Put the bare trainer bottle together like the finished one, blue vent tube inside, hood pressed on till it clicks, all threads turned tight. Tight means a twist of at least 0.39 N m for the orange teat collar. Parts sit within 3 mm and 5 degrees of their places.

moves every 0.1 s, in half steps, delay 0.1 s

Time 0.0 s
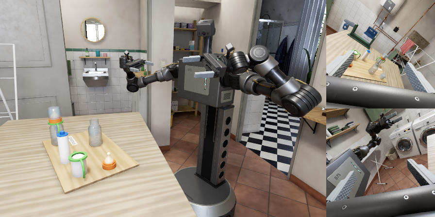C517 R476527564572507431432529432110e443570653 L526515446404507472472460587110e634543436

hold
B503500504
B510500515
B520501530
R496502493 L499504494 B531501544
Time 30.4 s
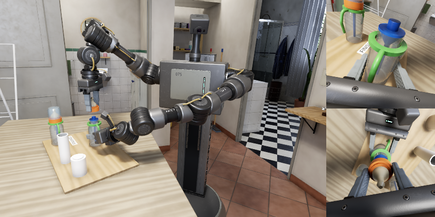C517 R429562452500600500479500402049e419482513 L427591453424529558560500580053e537557443

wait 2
R500512500
R502528499
R502544499e488516495
R502546499
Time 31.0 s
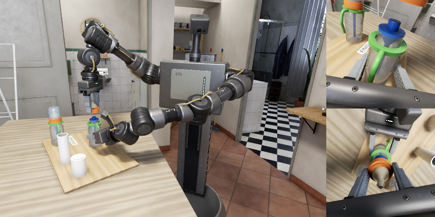C517 R429565452500600500479500402049e418484512 L427591453424529558560500580053e537557443

R501540502
R501528502
R500514500
hold
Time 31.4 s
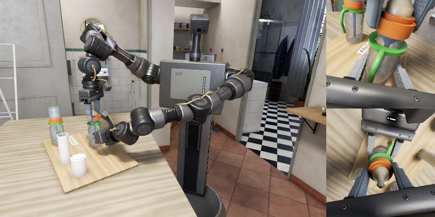C517 R429572452500600500479500402049e416487511 L427591453424529558560500580053e537557443

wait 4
R501498502
hold
hold
hold
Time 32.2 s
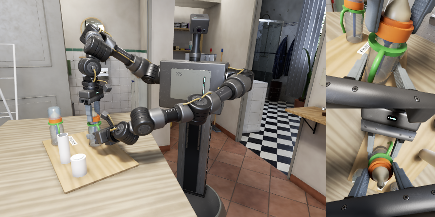C517 R429572452500600500479500402049e416487511 L427591453424529558560500580053e537557443

R502504499
R502508499
R502508499
R500504500498504501500
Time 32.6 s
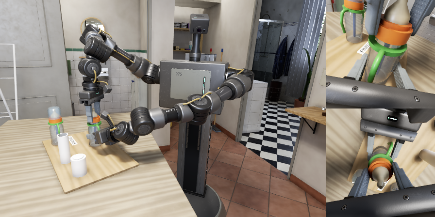C517 R429574452500600500479500402049e416488510 L427591453424529558560499580053e537557443

R501500502500522500500
R500500500500548500500
R500500500500578500500
R500500500500600500500
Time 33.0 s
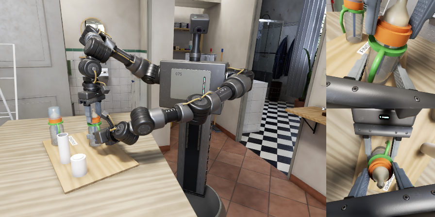C517 R429574452500600500451500413049e415489510 L427591453424529558560500580053e537557443

R500500500500612500500
R500500500500616500500e497506499
R500500500500614500500e505492502
R501500502500616500500
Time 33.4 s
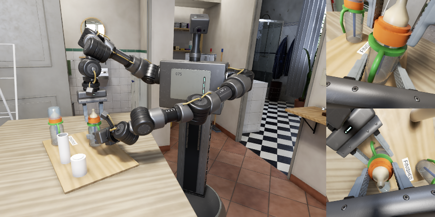C517 R429574452500600500404500470049e414491510 L427591453424530558560500580053e537557443

R501500502500614500500
R500500500500616500500e502498499
R500500500500616500500
R503500501500616500500e500500500
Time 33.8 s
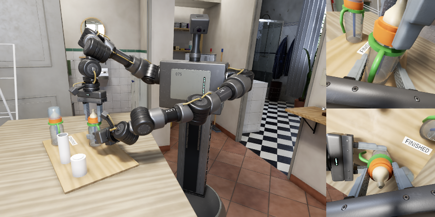C517 R429574452500600500411500546049e414491510 L427591453424529558560500580053e537557443

R503500501500614500500e500498500
R500500500500614500500e504494500 L500500500500500500500
R500500500500616500500
R500500500500616500500e497506499
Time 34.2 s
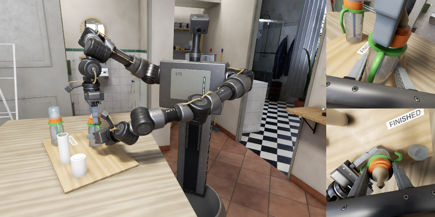C517 R429574452500600500469500595049e414491510 L427591453424529558560500580053e537557443

R500500500500616500500e501496502
R500498500500616500500
R503498501500614500500e497504499
R502500499500616500500e503496501
